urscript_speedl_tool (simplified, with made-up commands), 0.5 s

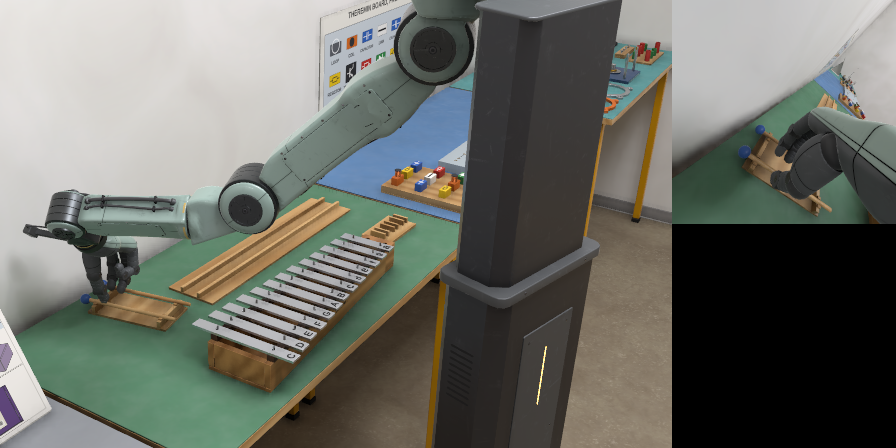R -429 933 1574, 1 100 3, 34 -3 94, 23, tips 19 35 149, 31 77 150, 8 77 150, -13 48 80. Base. Camera 994, 1 44 90, 100 -3 0

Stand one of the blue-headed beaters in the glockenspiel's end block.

speedl(in_tool([0.007, -0.002, 0.052, 0.00, 0.00, 0.00]), a=5)
rq_move(204)
set_thumb([0.000, 0.000, 0.000])
set_index([0.000, 0.000, 0.000])
set_middle([0.000, 0.000, 0.000])
set_ring([0.000, 0.000, 0.000])
set_base([0.000, 0.000, 0.000])
